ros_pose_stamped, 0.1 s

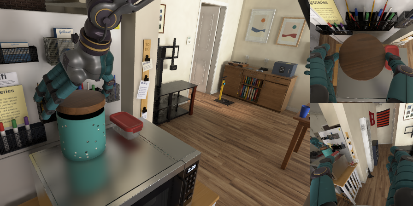R 607 -95 660, 38 92 -7, 90 -38 -19, 202, tips 0 -119 232, 37 116 235, 0 116 235, -37 116 235. L 197 1003 549, 38 39 -84, 71 -70 0, 169, tips 0 103 232, 37 -125 232, 0 -94 235, -37 -124 232. Camera -453 718 825, 92 2 -39, 5 -100 7
right_pose: {position: {x: 0.6074, y: -0.0949, z: 0.6603}, orientation: {x: -0.645, y: -0.347, z: -0.525, w: 0.434}}
right_gripper: {position: 0.2017}
right_thumb: {thumb_x: 0.0000, thumb_y: -0.1190, thumb_z: 0.2321}
right_index: {index_x: 0.0368, index_y: 0.1163, index_z: 0.2347}
right_middle: {middle_x: 0.0000, middle_y: 0.1163, middle_z: 0.2347}
right_ring: {ring_x: -0.0368, ring_y: 0.1163, ring_z: 0.2347}
left_pose: {position: {x: 0.1971, y: 1.0026, z: 0.5486}, orientation: {x: -0.885, y: -0.371, z: -0.260, w: 0.110}}
left_gripper: {position: 0.1693}
left_thumb: {thumb_x: 0.0000, thumb_y: 0.1034, thumb_z: 0.2321}
left_index: {index_x: 0.0368, index_y: -0.1246, index_z: 0.2318}
left_middle: {middle_x: 0.0000, middle_y: -0.0942, middle_z: 0.2347}
left_ring: {ring_x: -0.0368, ring_y: -0.1245, ring_z: 0.2320}

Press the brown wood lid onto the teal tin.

right_pose: {position: {x: 0.6073, y: -0.0948, z: 0.6603}, orientation: {x: -0.645, y: -0.347, z: -0.526, w: 0.433}}
left_pose: {position: {x: 0.1953, y: 1.0033, z: 0.5483}, orientation: {x: -0.887, y: -0.364, z: -0.250, w: 0.133}}
left_gripper: {position: 0.1547}
left_thumb: {thumb_x: 0.0000, thumb_y: 0.0685, thumb_z: 0.2359}
left_index: {index_x: 0.0369, index_y: -0.1243, index_z: 0.2315}
left_middle: {middle_x: 0.0000, middle_y: -0.0414, middle_z: 0.2337}
left_ring: {ring_x: -0.0369, ring_y: -0.1248, ring_z: 0.2315}
